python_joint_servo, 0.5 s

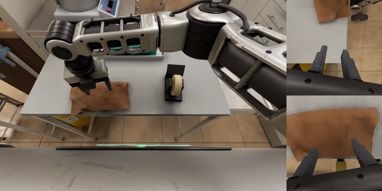R joints 80 -16 -94 78 79 -87 81, 331 165 871, 4 0 -100, 23 -97 1, 70. L joints 109 93 -99 115 106 -96 -79, 322 385 994, -2 -22 -97, -98 22 -3, 30. Torso joints 396. Base. Head 0 62. Camera 104 0 1250, 47 0 -88, 0 -100 0
right.servo_j([1.396, -0.274, -1.642, 1.367, 1.372, -1.520, 1.418])
right.gripper.move(0.070)
left.servo_j([1.904, 1.617, -1.727, 2.000, 1.850, -1.671, -1.372])
left.gripper.move(0.030)
torso.move(0.396)
base.move(0.000, 0.000, 0.000)
head.move(0.002, 1.082)

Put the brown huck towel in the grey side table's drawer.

right.servo_j([1.372, -0.311, -1.645, 1.266, 1.395, -1.500, 1.467])
left.servo_j([1.914, 1.646, -1.711, 1.982, 1.861, -1.679, -1.373])
head.move(0.005, 1.081)
